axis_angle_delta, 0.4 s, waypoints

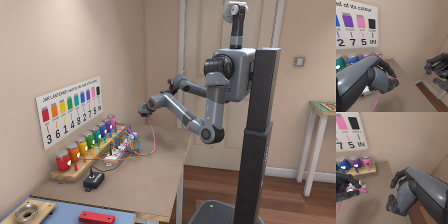R 509 0 161, 0 53 -85, 95 -26 -17, 8, tips 17 29 108, 25 63 109, 6 44 75, -13 40 67. L 513 119 149, 16 -66 -73, -98 -19 -3, 0, tips 24 -40 123, 25 -59 123, 6 -35 75, -12 -33 68. Base. Camera -283 1255 617, 48 -82 -31, -86 -50 1

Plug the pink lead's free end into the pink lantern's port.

right position: 2.4 -5.5 4.6; rotation: -0.89 -0.12 0.43 16.9; gripper: 0.8; thumb: 0.0 0.0 0.0; index: 0.0 0.0 -0.1; middle: 0.0 0.0 0.0; ring: 0.0 0.0 0.0
left position: 4.3 1.0 1.3; rotation: 0.45 0.37 0.82 17.5; thumb: 0.1 -0.6 -0.2; index: -0.1 0.6 -0.2; middle: 0.0 0.0 0.0; ring: 0.0 0.0 0.0
base: 0.0 0.0 0.0
